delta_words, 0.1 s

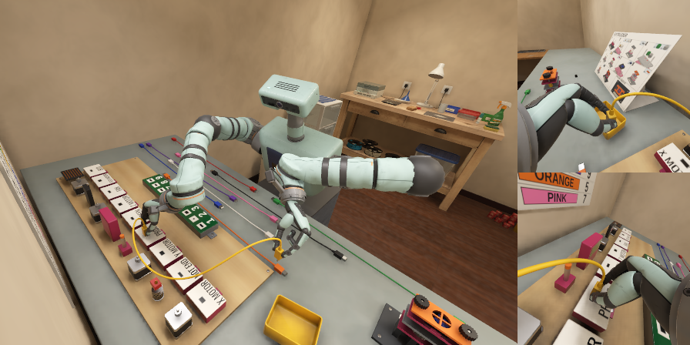R -260 512 486, -26 93 -27, -73 0 69, 7, tips 14 25 105, 13 52 106, 6 38 53. L 100 411 359, -48 71 -52, -74 0 68, 5, tips 14 -26 104, 15 -49 105, 5 -38 53. Base. Camera 565, 6 51 86, 99 -12 0

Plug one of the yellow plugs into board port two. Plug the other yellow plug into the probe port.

R right 0 tipaway 0 open 4t500497500i500503500m500500499 L right 0 close 5t502486496i501514494m500501501 B500500500
